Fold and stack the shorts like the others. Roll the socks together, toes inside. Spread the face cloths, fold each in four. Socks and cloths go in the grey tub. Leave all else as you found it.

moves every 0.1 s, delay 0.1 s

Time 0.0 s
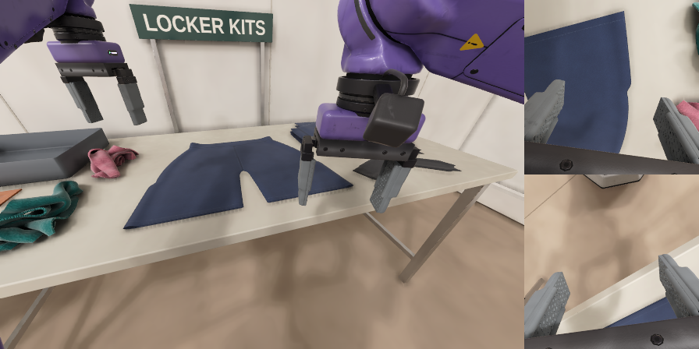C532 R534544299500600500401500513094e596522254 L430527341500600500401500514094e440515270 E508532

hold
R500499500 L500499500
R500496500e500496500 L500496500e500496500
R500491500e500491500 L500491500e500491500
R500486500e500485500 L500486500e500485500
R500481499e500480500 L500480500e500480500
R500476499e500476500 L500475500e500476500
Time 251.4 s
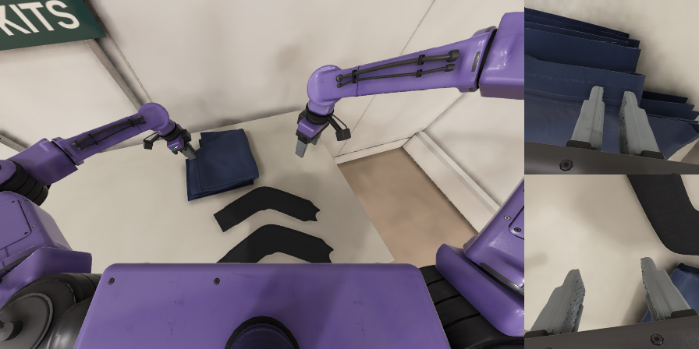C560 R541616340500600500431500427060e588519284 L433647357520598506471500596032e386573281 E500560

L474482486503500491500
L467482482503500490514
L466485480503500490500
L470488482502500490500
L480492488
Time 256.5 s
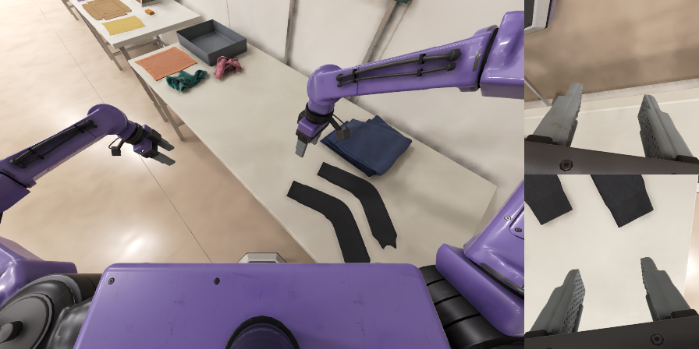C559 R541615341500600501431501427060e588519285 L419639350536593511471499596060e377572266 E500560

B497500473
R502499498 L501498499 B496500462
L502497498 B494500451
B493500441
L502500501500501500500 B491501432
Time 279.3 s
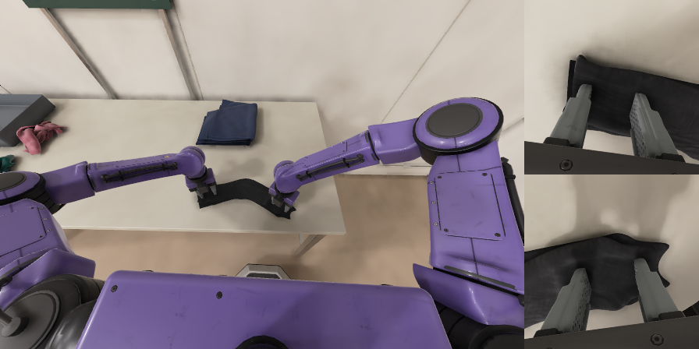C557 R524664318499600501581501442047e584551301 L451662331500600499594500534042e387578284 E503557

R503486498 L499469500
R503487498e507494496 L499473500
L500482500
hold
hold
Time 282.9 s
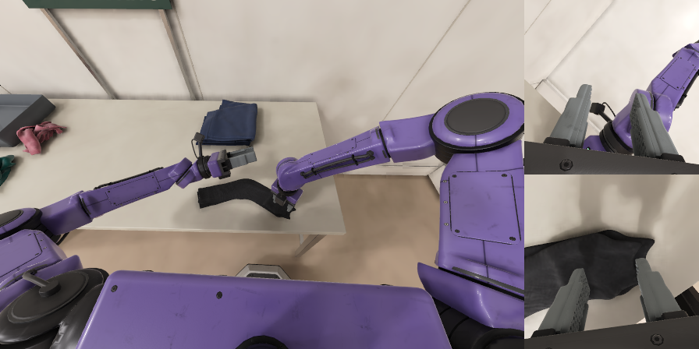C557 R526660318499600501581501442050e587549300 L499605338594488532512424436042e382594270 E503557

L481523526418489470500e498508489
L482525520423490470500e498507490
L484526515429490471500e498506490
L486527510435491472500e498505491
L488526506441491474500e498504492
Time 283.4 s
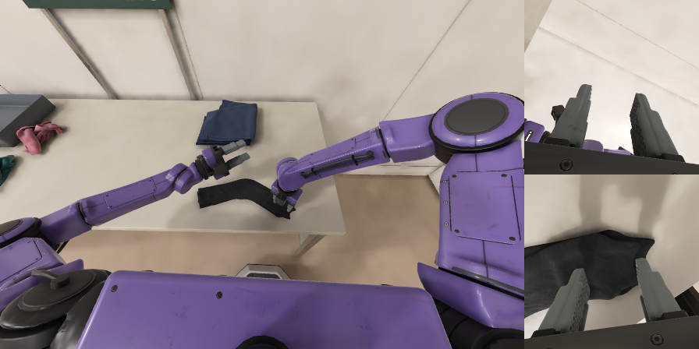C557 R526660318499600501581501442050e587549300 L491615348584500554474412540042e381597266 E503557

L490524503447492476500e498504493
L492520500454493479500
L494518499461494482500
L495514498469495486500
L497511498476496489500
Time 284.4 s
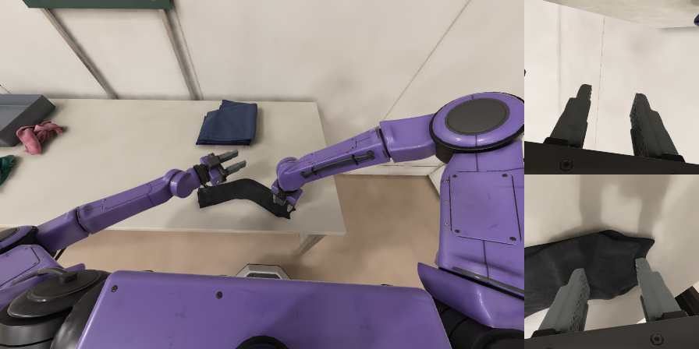C557 R526659318500600501581501442050e587549300 L487626348580517558443492581042e381598263 E503557

hold
R499503500500499499497
R499506500
R499509500499499499497
R499510501499500500497
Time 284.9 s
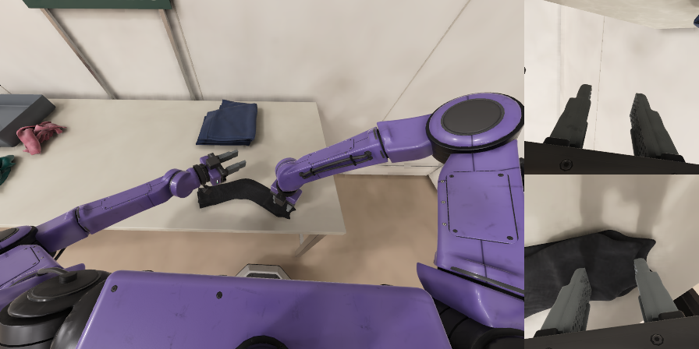C557 R525661318500600500582500443046e585550301 L487626348580517558443492581042e381597263 E503557

R499510501
R499509500500500500500 L501500500
R500507500
R500505500
R500504500
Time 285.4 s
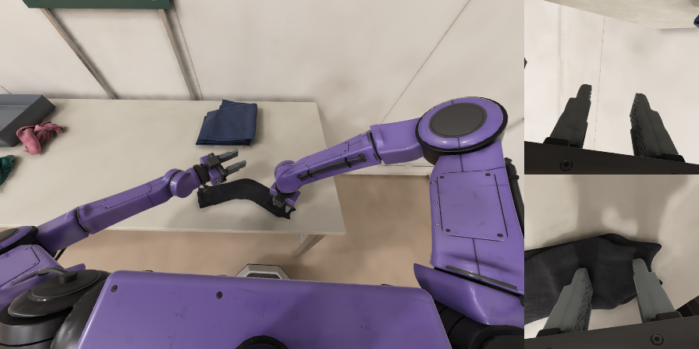C557 R525665318501600500582499443044e584552302 L487626348580517558443492581042e381598263 E503557

R500503500
hold
R500502500
hold
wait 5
R500502500500500500494
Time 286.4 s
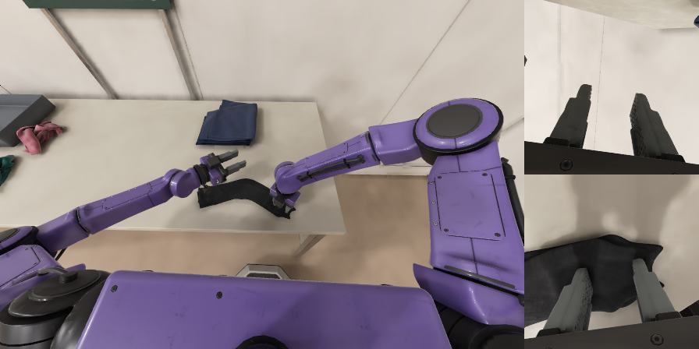C557 R525665318500600500582500443044e584553302 L487626348580517558443492581042e381598263 E503557

hold
hold
hold
R500502499500500500495
hold
R500501499499500500495
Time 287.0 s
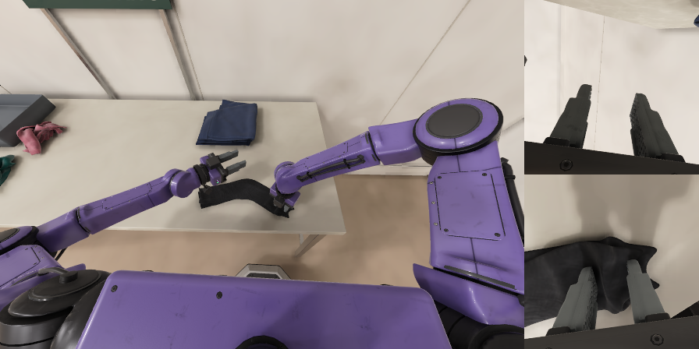C557 R525665318500600500582500443033e584553302 L487626348580517558443492581042e381598263 E503557

hold
R501502500499500500495
hold
hold
R501501500500500499500
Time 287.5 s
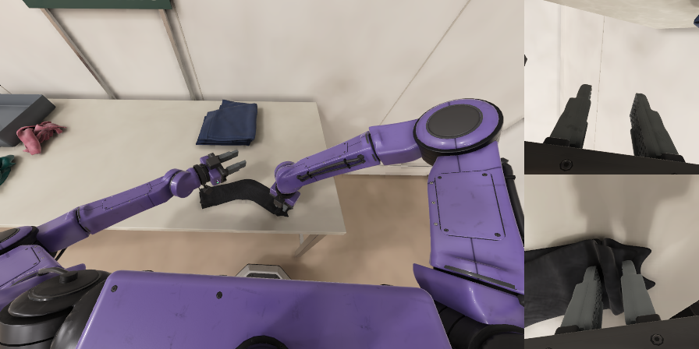C557 R525665318500600500582500443024e584553302 L487626348580517558443491581042e381598263 E503557

R501501500500500499495
hold
hold
hold
R501502499500500500495
hold
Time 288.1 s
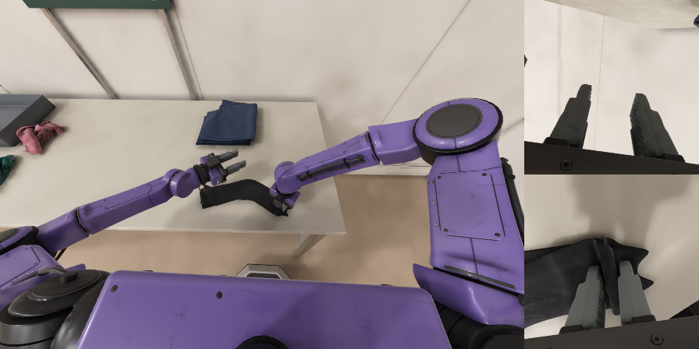C557 R525665318500600500582500443014e584553302 L487626348580517558443492581042e381598263 E503557

hold
hold
R500502500500500500495
hold
R500502500500500500497
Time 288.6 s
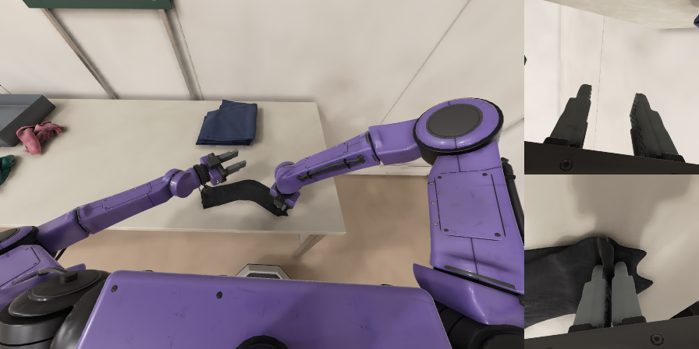C557 R525665318500600500582500443009e584552302 L487626348580517558443492581042e381598263 E503557

hold
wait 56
R500496500499501500500
R499491501
R497483503500502500500
R496478504500502500500e503489496
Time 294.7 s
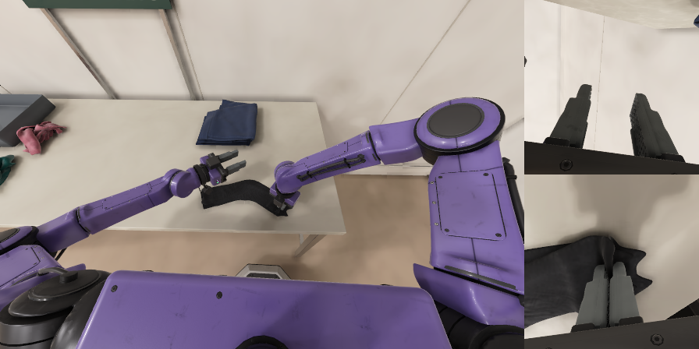C557 R525664318500600500582500442006e584551301 L487626348580517558443492581042e381598263 E503557

R495475505500503500500e502489496
R495476505e502490496
R496479505500502500500e502490496
R497484503500502500500e500493497
R498490502
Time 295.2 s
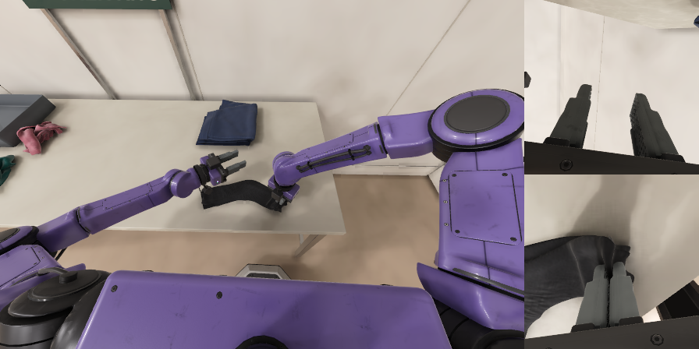C557 R523655320500600500580500440006e585547300 L487626348580517558443492582042e381598263 E503557

R499495501
R500498500
hold
hold
R498495505500502500500 L500500500500500500504
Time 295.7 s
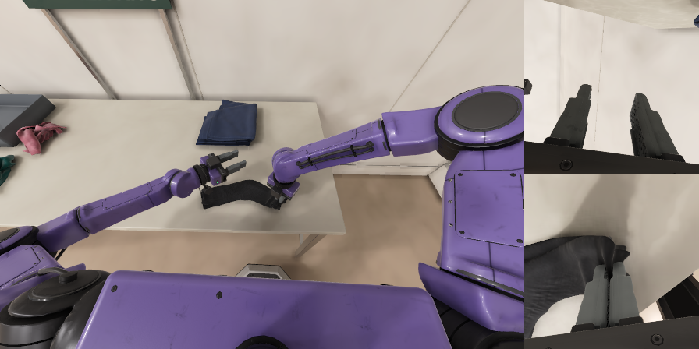C557 R523653320500600500579500439006e585546299 L487626348580517558443492581042e381598263 E503557

R496488511500504500500 L500500500500500500508
R492481518500506500500
R490477521500506500500 L500500500500500500512
R488474525500506499500
R487472527500506500500 L500500500500500500505
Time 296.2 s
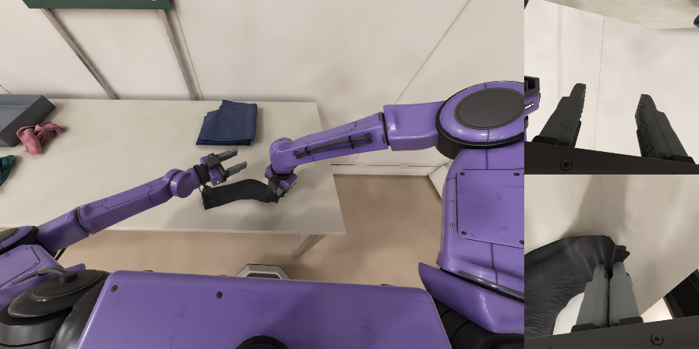C557 R520646327500600500575500433006e583544299 L487626348580517558443492581054e381598263 E503557

R486472528500507500500
R485472529500507500500 L500500499500500500503
R484473528500506500500e486499502
R483475527500506500500e484501503
R481476527500505500500e482503504 L500500500
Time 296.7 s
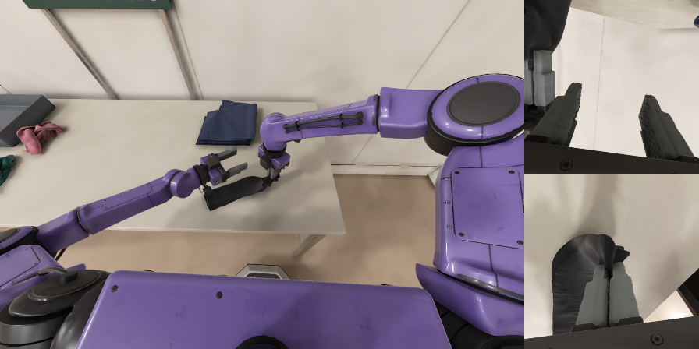C557 R513633340500600500568499426006e577542299 L487626348580517558443492581061e381598263 E503557

R480477528500505500500 L500500500500500500505
R477477529501505500500
R477477529501505500500 L500500500500500500503
R477478527501505500500
R478480525500505500500
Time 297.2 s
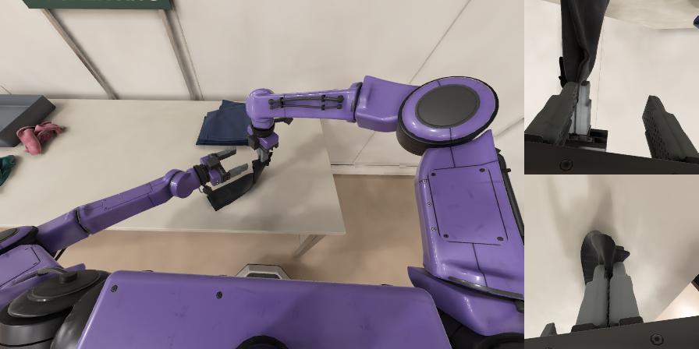C557 R503624351501600500562499422006e567544301 L487627348580518558443492581069e381598263 E503557

R482485520500504500500
R486489516500504500500
R491493510501503500500
L501499500500500500503
hold
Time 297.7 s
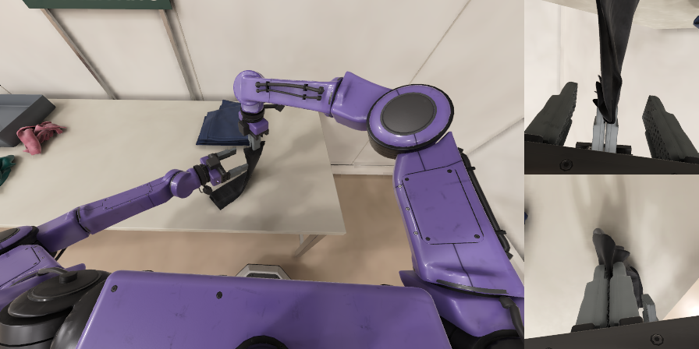C557 R499620356501600500559499419006e559547301 L487627348580518558443492581072e381598263 E503557

hold
hold
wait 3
R496500497
R491500493
R484500488
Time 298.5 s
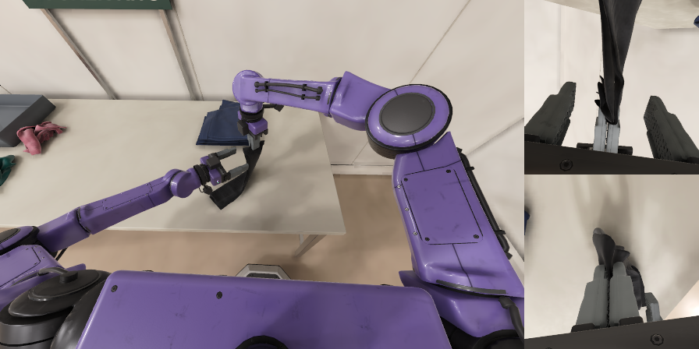C557 R497620356501600500559500419006e558547301 L487626348580518558443492581072e381598263 E503557

R480499485
R477499483
R476499482
R476500482
R478500483
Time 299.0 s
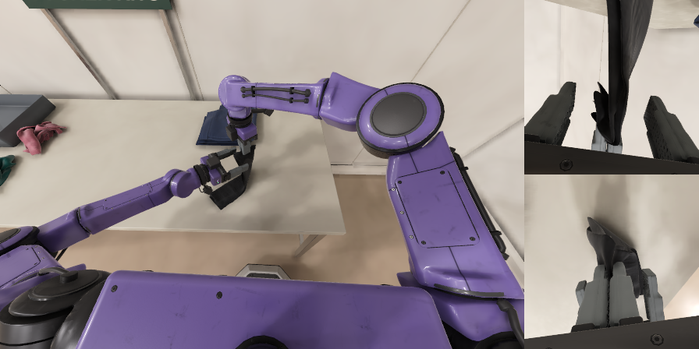C557 R489620349501600500559500419006e553545300 L487626348580517558443492581072e381598263 E503557

R481500486
R485500490e493503499
R491500494e497503500
hold
L500500500
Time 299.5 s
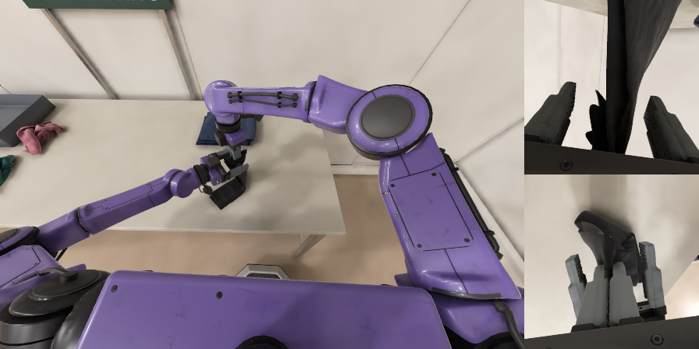C557 R483620345501600500559500419006e550545299 L487626348580517558443492581072e381598263 E503557

hold
hold
hold
hold
L500500500500500500489
hold
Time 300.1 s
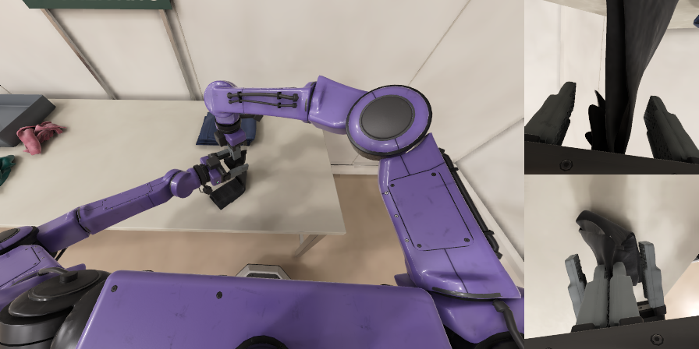C557 R483620345501600500559500419006e550546299 L487626348580518558443492581064e381598263 E503557

hold
hold
L500500500500500500490
hold
L501500500500500500490
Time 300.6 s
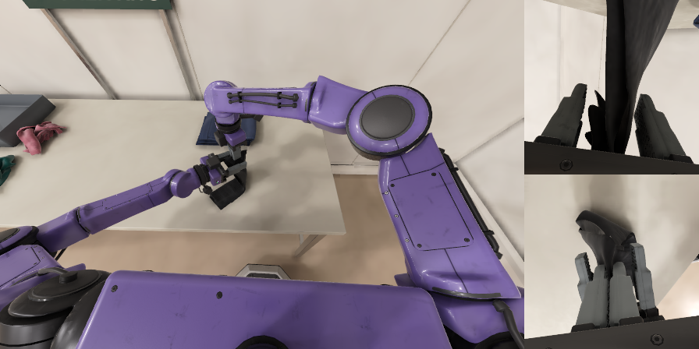C557 R483620345501600500559500419006e550546299 L487627348580518558443492581041e381598263 E503557

hold
L500499499501500500489
hold
L500500499
L501500500500500500500
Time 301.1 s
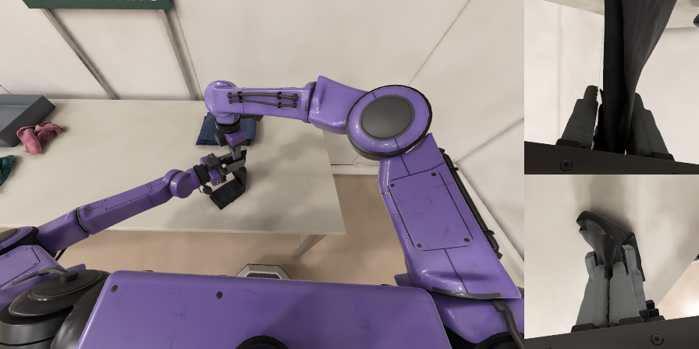C557 R483620345501600500559500419006e550546299 L487626348580517558443491581030e381598263 E503557

hold
hold
hold
L500500500500500500490
hold
hold
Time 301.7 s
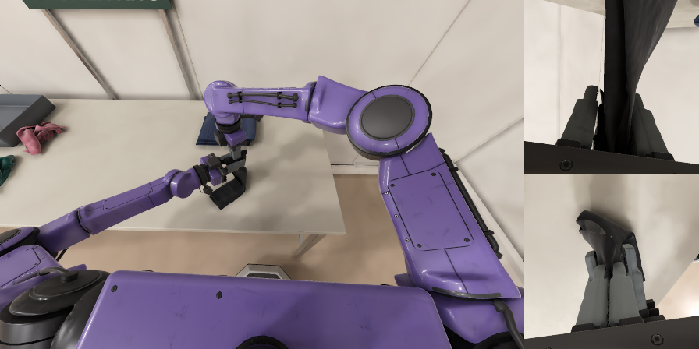C557 R483620345501600500559500419006e550546299 L487627348580517558443491581021e381598263 E503557

hold
L500500500500500500490
hold
hold
hold
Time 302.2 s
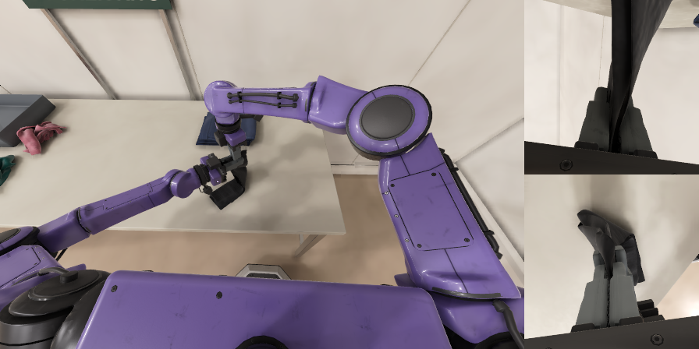C557 R483620345501600500559499419006e550545299 L487627348580517558443491581012e381598263 E503557

L500500499500500500494
L500500499500500500494
L500500499500500500495
L501500499500500500495
L501500499500500500495
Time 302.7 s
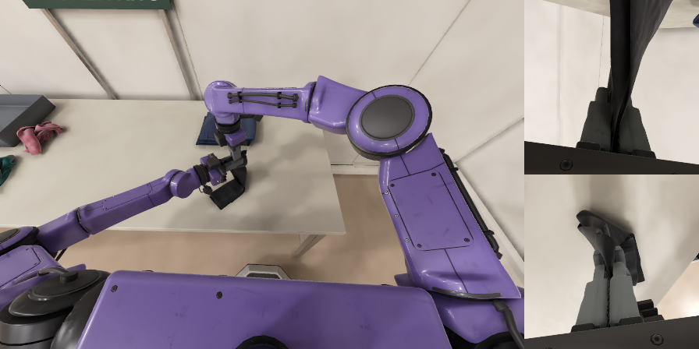C557 R483620345501600500559499419006e550546299 L487627348579517558442491581010e381598263 E503557

hold
hold
hold
R500499500500500501504
hold
R500499501500500500511
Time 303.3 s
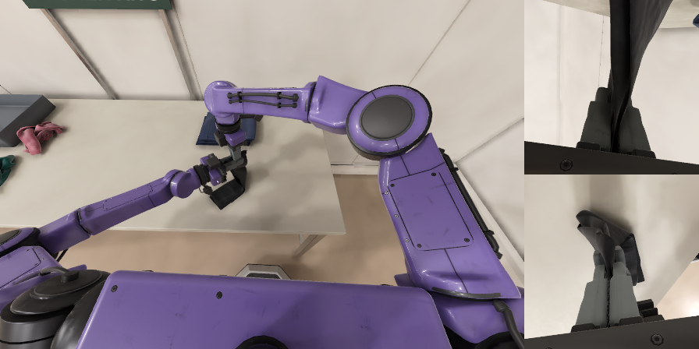C557 R483620345501600500559499419011e550545299 L487627348580517558442491581010e381599262 E503557

R500499500
R499498500500500500510
hold
R500496500500500500510
R502491501
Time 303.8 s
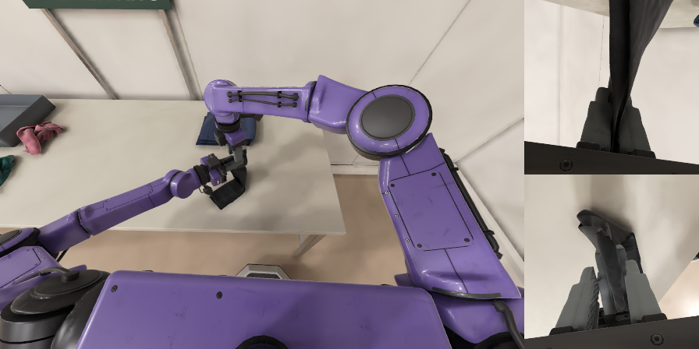C557 R483620345500600500559499419040e550545299 L487627348580517558442491581010e381599262 E503557

R504485502500500500510
R506482504
R509482506500500500510 L500499500
R514487510
R520493514500500500510
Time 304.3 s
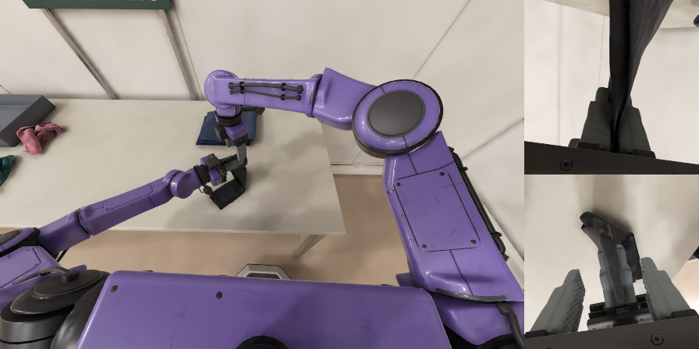C557 R485614346501600500559500419060e552543298 L487627348580517558442491581010e381599262 E503557

R527498519
R532501522500500500510
R531501522
R527501519
R518500513
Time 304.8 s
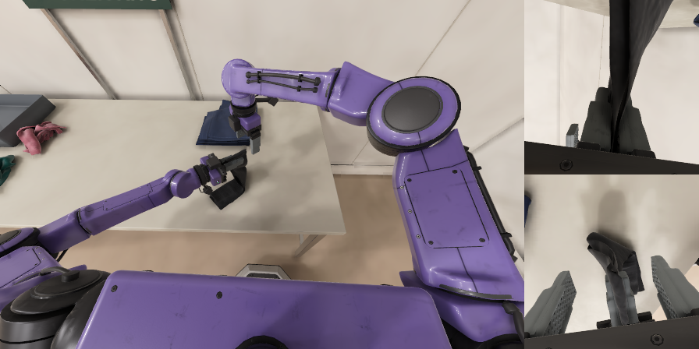C557 R496613354500600500559500419080e558544300 L487626348580517558442491581010e381599262 E503557

hold
hold
hold
hold
L500500500504501503500
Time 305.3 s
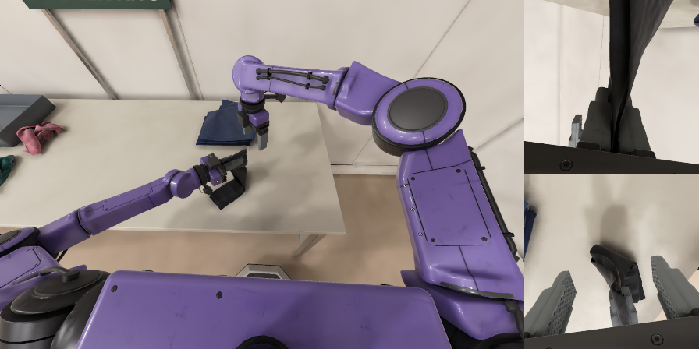C557 R499613357501600500559499419080e559544300 L487626348580517558442491581010e381599262 E503557

L500500500508502506500
L500500500515503511500
L500500500521505515500
L500500500527506519500
L500500500531507523500
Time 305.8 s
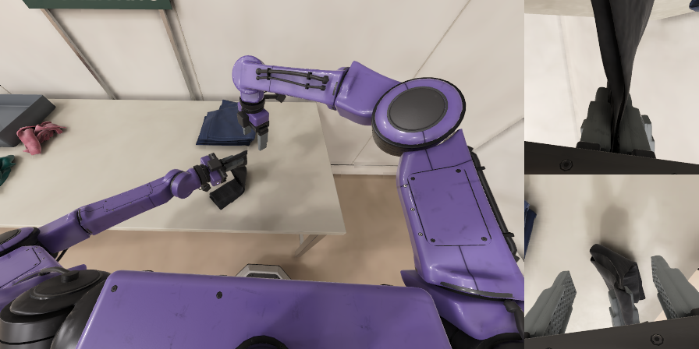C557 R499613357501600500559500419080e559544300 L487627348580517558450465579010e381598263 E503557

L500500500534507524500
L500499500535507525500
L500500500535507525500
L500500500535508525500
L500500500535508525500
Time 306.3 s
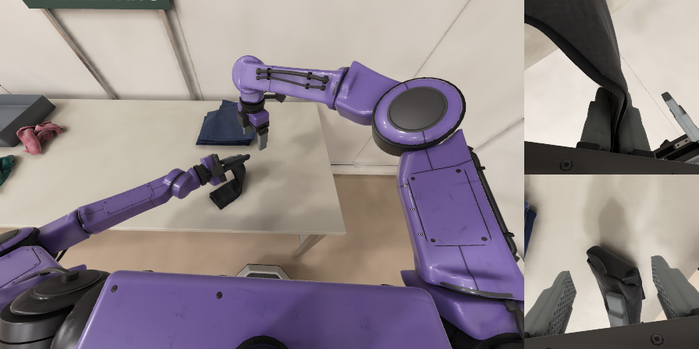C557 R499613357501600500559500419080e559544300 L487627348580517558482415550010e381599263 E503557

L500500500535508525500
L500500499535507525500
L500499500535507525500
L500500500535507525500
L500499500535507525500
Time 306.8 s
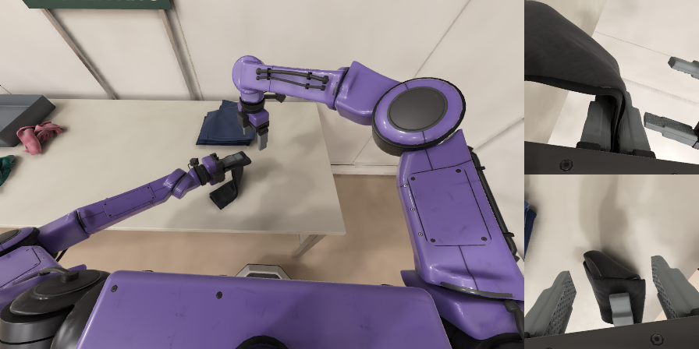C557 R499613357501600500559500419080e559544300 L487627348580517558515401508010e381599263 E503557

L500500500535507525500
L500500500535507525500
L500500500534508526500
L500500500534508526500
L500500500535508525500
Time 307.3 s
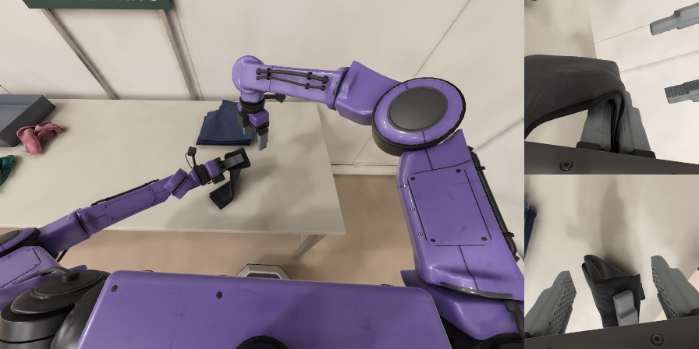C557 R499613357501600500559500419080e559544300 L487627348580518558547422459010e381598263 E503557

L501500499535508525500
L501500499535507525500
L500499500535507525500
L500499500535507525500
L500499500534508525500
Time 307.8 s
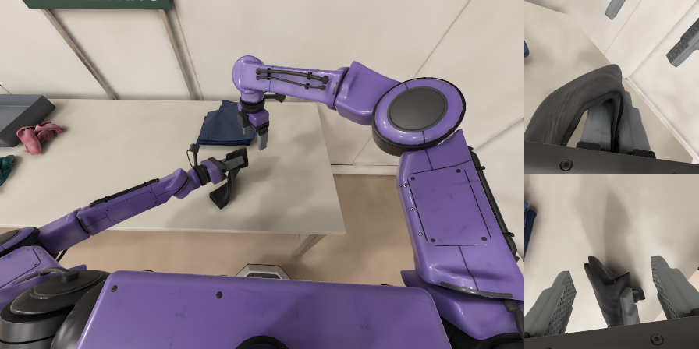C557 R499613357501600500559500419080e559544300 L487626348579517558561472426010e381599262 E503557

L500500500532507523500
L500500500528506521500
L500500500523505516500
L500500500517504512500
L500500500510503507500
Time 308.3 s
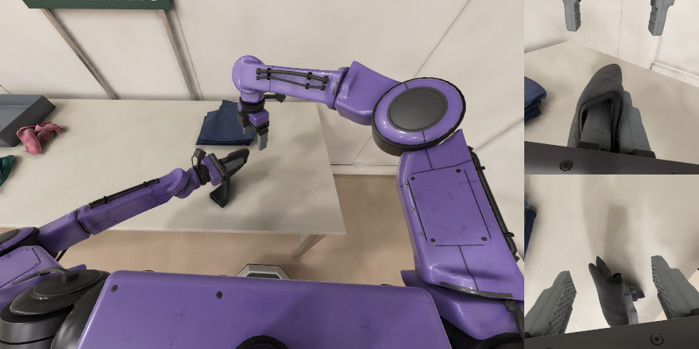C557 R499613357501600500559500419080e559544300 L487626348580517558555519419010e381599262 E503557

L500500500505501504500
hold
hold
hold
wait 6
L500500499504501503500
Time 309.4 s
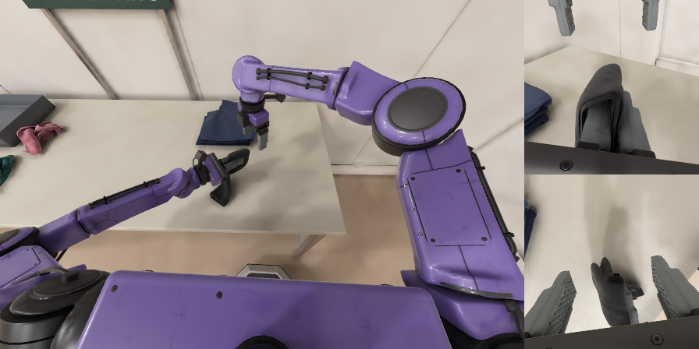C557 R499613357501600500559500419080e559544300 L487627348579518558554524419010e381598263 E503557

L500500500509502506500
L500500500516504511500
L501500500522505516500
L501500500528506520500
L500500499532507523500
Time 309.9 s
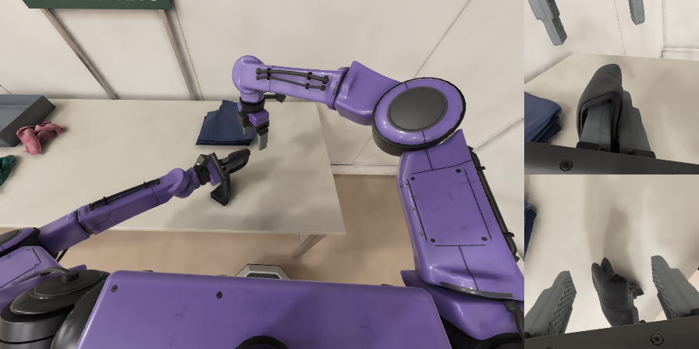C557 R499613357501600500559499419080e559544300 L487627348580517558542554427010e381599263 E503557

L500499500534508525500
L500499500535508526500
L500500500536508526500
L500500500536508525500
L500500499536508525500
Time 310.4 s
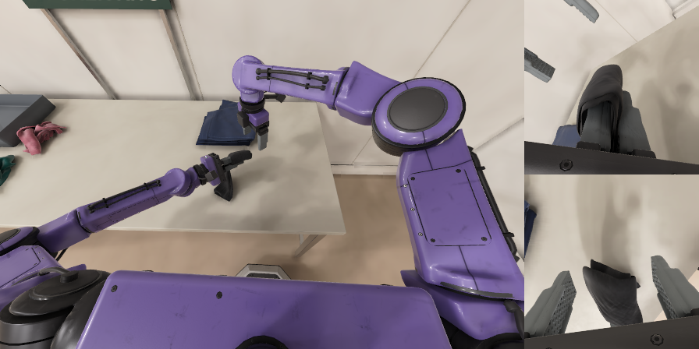C557 R499613357501600500559499419080e559544300 L487626348580517558508592462010e381599262 E503557

L500500500536507525500
L500500500536507526500
L500500500535507526500
L500500500535508526500
L500499500535508526500
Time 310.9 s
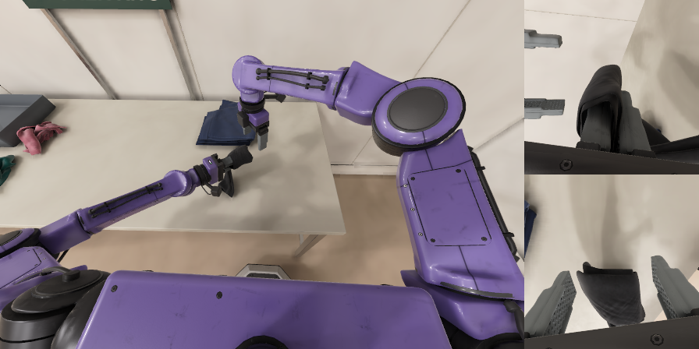C557 R499613357501600500559499419080e559544300 L487626348580517558474596507010e381599262 E503557

L500500499535508526500
L500500499536508526500
L500500500536508525500
L500500500535507525500e500499501
L500500500532507523500e499490506
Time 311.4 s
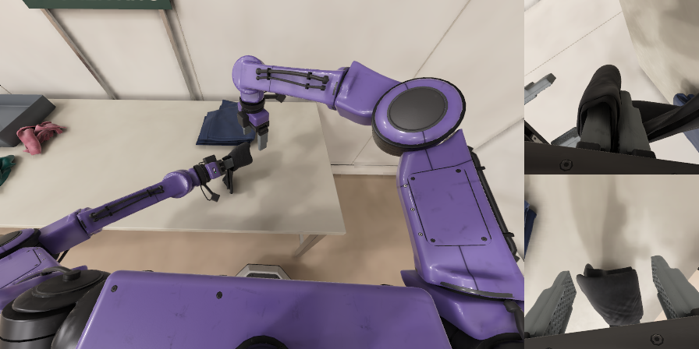C557 R499613357501600500559499419080e559544300 L487627348580517558447565554010e381600262 E503557

L500499500529506521500
L500500500523505517500e498490506
L500500500518504513500
hold
hold
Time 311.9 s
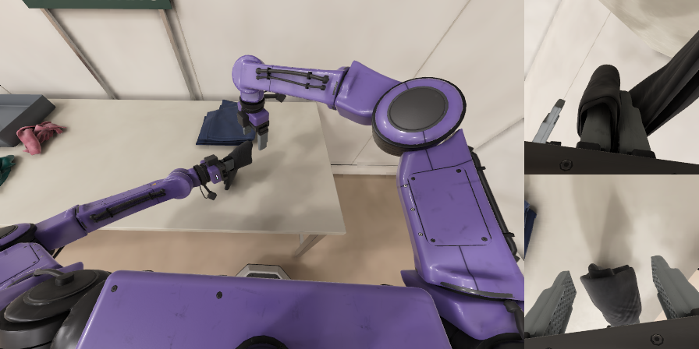C557 R499613357501600500559500419080e559544300 L487626348580517558440531574010e381596264 E503557

hold
hold
hold
hold
hold
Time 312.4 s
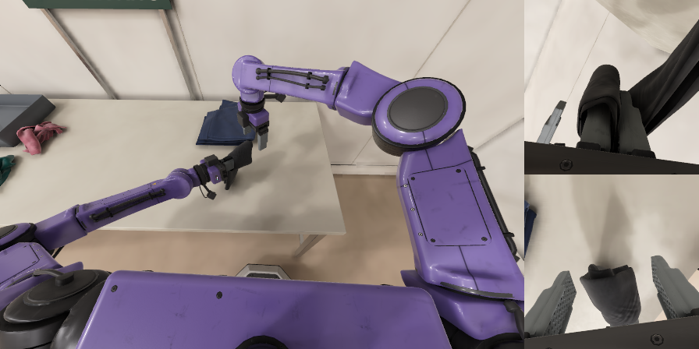C557 R499613357501600500559499419080e559544300 L487626348579517558439530574010e380596264 E503557

hold
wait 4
L500500499505501503500
L500500499509502506500
L500500500516504511500e500502498
L500499500521505515500
